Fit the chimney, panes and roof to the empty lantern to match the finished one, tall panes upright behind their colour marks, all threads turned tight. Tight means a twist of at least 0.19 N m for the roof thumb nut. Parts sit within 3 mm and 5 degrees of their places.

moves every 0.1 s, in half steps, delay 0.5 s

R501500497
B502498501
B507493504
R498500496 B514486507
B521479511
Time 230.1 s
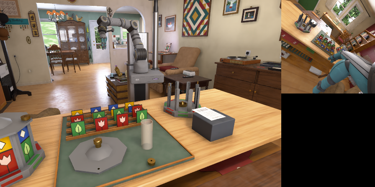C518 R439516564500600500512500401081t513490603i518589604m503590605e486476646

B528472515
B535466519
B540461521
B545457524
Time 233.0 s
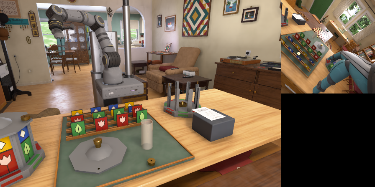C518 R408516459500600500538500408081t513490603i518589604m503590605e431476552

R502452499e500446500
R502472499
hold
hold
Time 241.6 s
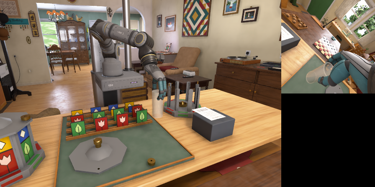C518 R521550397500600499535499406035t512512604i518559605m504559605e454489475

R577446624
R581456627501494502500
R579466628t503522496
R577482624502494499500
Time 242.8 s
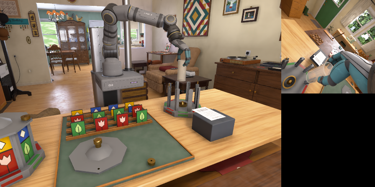C518 R556531453500600500543500410035t514512604i518560605m504559605e467470493

R501586502e503588458
R500566500t500518497i499489497e503570471
R498548501t500515498i499491498m500494498e502552481
R497528499t500517497i499490497m500493497
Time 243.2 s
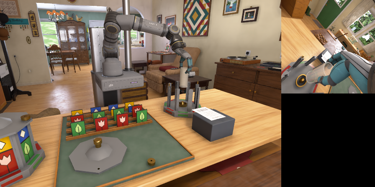C518 R561543461499600500544500410035t514512604i518560605m504559605e469483481

Rt500520496i499488497
Rt501522496i499487497m500492498
hold
Rt501522496m501492498
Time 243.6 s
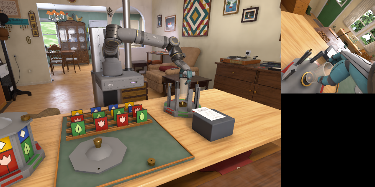C518 R561557462500600500544500410035t514512604i518560605m504559605e470497474

hold
hold
R497504499
R497510499e500516496
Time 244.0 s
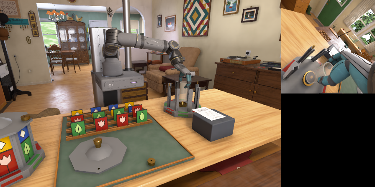C518 R561561462500600500544500410035t513512605i518559605m503559605e470501472

R496516497498500501500e501524493
R498518496e500532491
R498518496e501528493
R499518498e502524495
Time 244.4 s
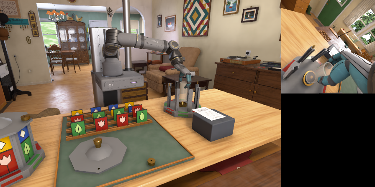C518 R561561462500600500544500410035t514512605i518559605m504559605e470501472

R497516499e500520496
R497514499e503518496
hold
hold
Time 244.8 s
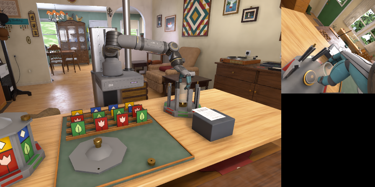C518 R561563461500600499544499410035t514512605i518559605m504559605e470504471

hold
hold
R500500500
R500494500
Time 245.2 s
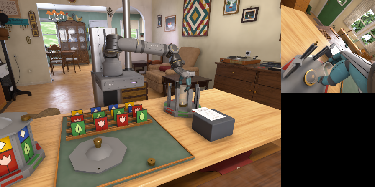C518 R561566461499600499544499410035t513512605i518559605m504559605e470507471

R500492500499500503500e502510499
Re503526496
R498496501e502536495
R497502499499500503500e504534495
R497508499e498524496
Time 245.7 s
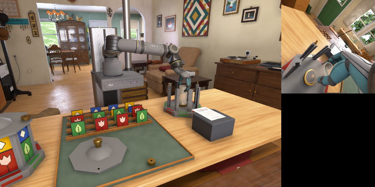C518 R561566461499600499544499410035t513512605i518559605m504559605e470508470

R497510499
R497508499
hold
hold
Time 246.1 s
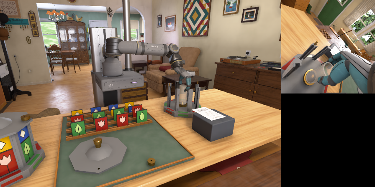C518 R561565461498600498544499410035t513512605i518559605m504559605e471511470

R497502499
R497498499
R497496499e498488501
R498496501499500498500e496480502
R498500501e496480502
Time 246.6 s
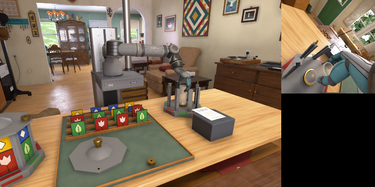C518 R561566461498600498544499410035t513512605i518559605m504559605e471514470

R498506501500500496500e496482502
R497510499e499482503
R499514498e499482503
Rt500521496m500491497
hold
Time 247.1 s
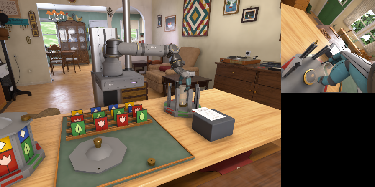C518 R561566461498600498544499410035t513512605i518559605m504559605e471513470

R497512499
hold
hold
R497506499
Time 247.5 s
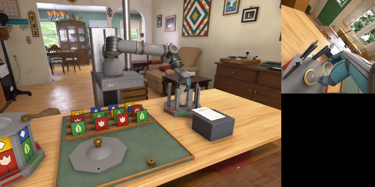C518 R561566461500600498544498410035t513512605i518559605m504559605e470509470

R497502499
R497500499e502486504
R497498499e500480504
R497500499500500496500e496476505
R497504499499500494500e493478504
R497508499e496478505
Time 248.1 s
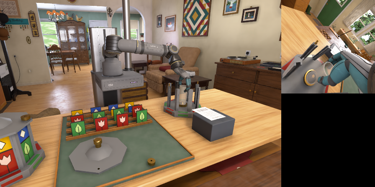C518 R561566461500600498544498410035t513512604i518559605m503559605e470508470

R497512499500500496500e500484504
R497516499
R497518499
R497518499
